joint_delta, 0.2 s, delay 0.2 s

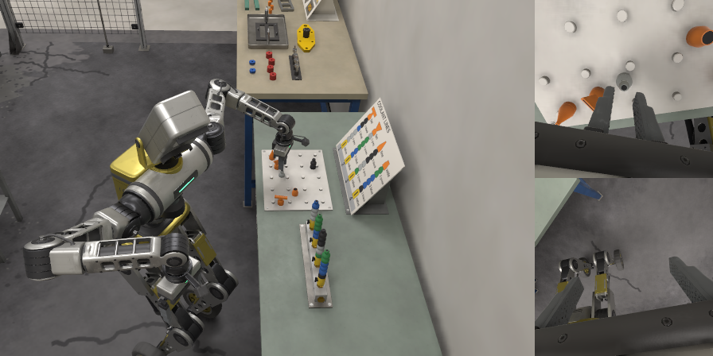R joints -10 121 30 115 -55 92 -143, 334 -315 1093, 0 0 -100, 0 -100 0, 110. L joints 95 124 -109 118 -100 78 5, 176 523 834, 0 1 -100, 16 -99 -1, 25. Torso joints 372. Base. Camera 829 -810 2193, -34 63 -70, 86 50 3

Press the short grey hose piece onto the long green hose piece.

R500499499501499499500500 L505482435477475444506500 T501 B500500500
